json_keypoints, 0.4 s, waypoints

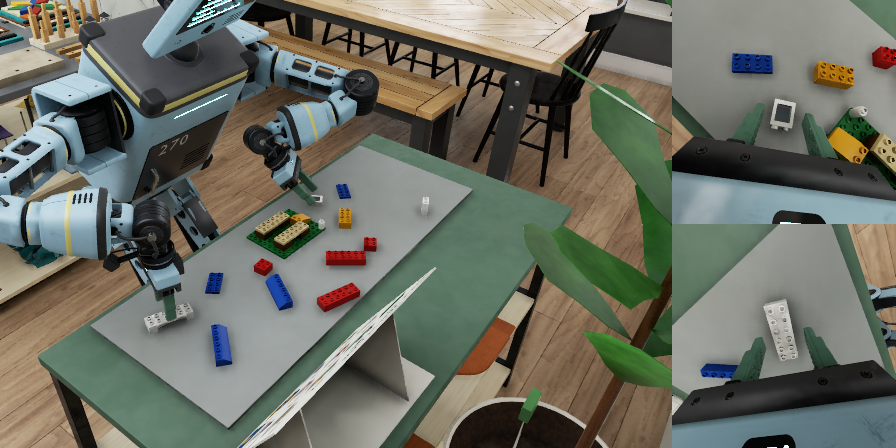R 401 -355 58, -1 -1 -100, -93 37 0, 55. L 368 181 41, 55 36 -75, 54 -84 -1, 54. Base. Camera 1175 -880 938, -45 66 -60, 81 59 4
{"right": {"points": [402.2, -353.8, 177.8, 436.1, -368.9, 57.7, 366.8, -340.9, 57.9]}, "left": {"points": [301.7, 137.7, 130.9, 388.2, 150.0, 40.7, 348.1, 212.2, 41.0]}, "base": [0.0, 0.0, 0.000]}

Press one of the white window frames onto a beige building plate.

{"right": {"points": [402.1, -353.7, 177.3, 436.0, -368.7, 57.2, 366.7, -340.8, 57.4]}, "left": {"points": [304.6, 139.5, 126.9, 390.6, 151.6, 36.3, 350.6, 213.8, 36.8]}, "base": [-0.1, -0.1, 0.000]}
